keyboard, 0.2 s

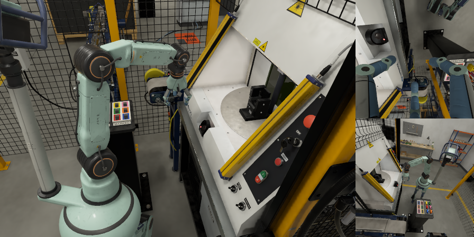R 4 667 937, -2 99 15, -92 -8 38, 76, tips 0 -53 147, 37 21 147, -37 21 147. Base. Camera 929, 1 64 77, 100 -2 0

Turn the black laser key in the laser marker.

> d8 r8 s9 i2 e7 j1 x21 thumb 0 7 0 index -7 -3 0 middle 7 -3 0
